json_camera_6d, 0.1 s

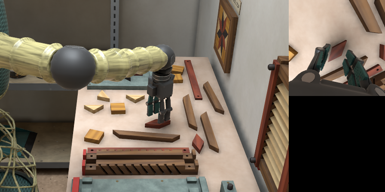R 52 65 1760, -4 86 51, 63 42 -66, 49. Base. Camera 1005, 4 -86 -51
{"arm": {"position": [0.052, 0.065, 1.760], "rotation": [0.779, -0.291, 0.556, 0.626, 0.419, -0.658], "gripper": 0.049}, "base": [0.000, 0.000, 0.000]}

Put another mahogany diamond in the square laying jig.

{"arm": {"position": [0.052, 0.073, 1.765], "rotation": [0.779, -0.291, 0.555, 0.625, 0.419, -0.658], "gripper": 0.049}, "base": [0.000, 0.000, 0.000]}
